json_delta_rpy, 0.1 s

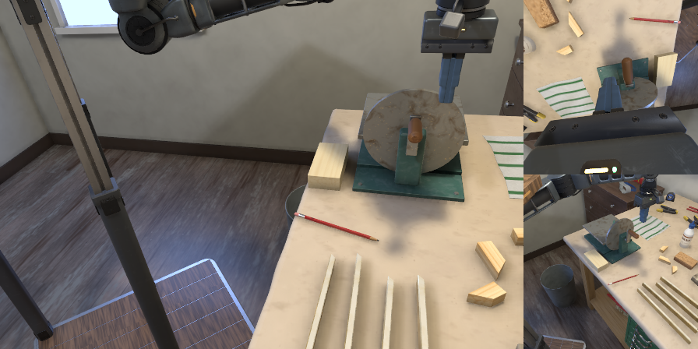R 629 -601 252, 0 0 -100, -70 72 0, 0. Camera 107 -1017 548, 33 75 -57, 88 -46 -11

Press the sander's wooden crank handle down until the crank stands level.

{}
